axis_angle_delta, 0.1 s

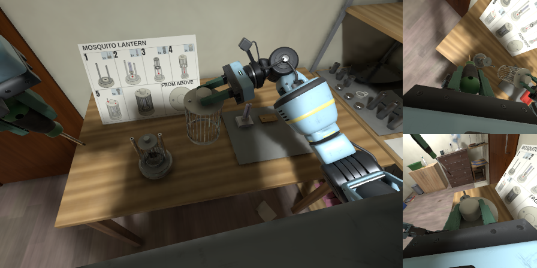R 548 -101 1015, 1 95 -30, 100 -2 -1, 40. L 403 190 1140, 35 4 -94, 45 -88 14, 32. Base. Head -12 52. Camera 172 -16 1339, 60 -13 -79, -21 -98 0

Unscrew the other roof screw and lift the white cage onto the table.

right position: 0.1 -0.5 -4.5; rotation: -0.87 -0.23 -0.43 0.1; gripper: 0.1
left position: 0.0 0.0 0.1; gripper: 0.0
base: 0.0 0.0 0.0
